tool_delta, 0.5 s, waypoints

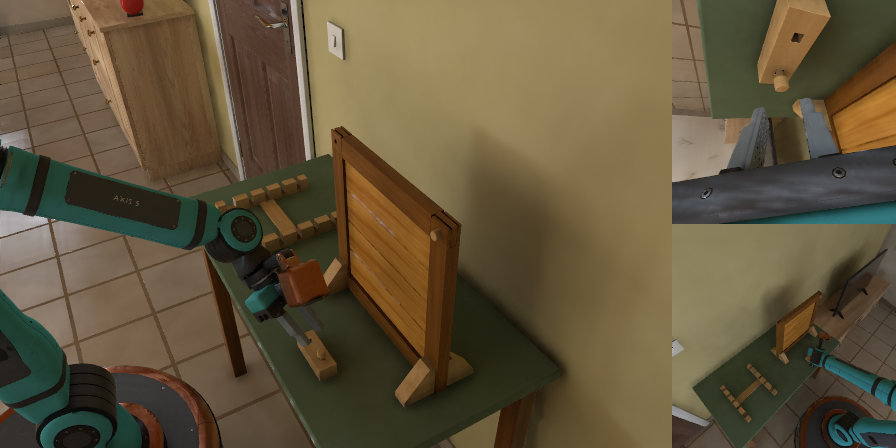R -91 795 740, 56 76 -34, 53 -1 85, 32. Base. Camera 1585, -3 60 80, 100 5 0

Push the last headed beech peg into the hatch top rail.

R508501541 B499500500
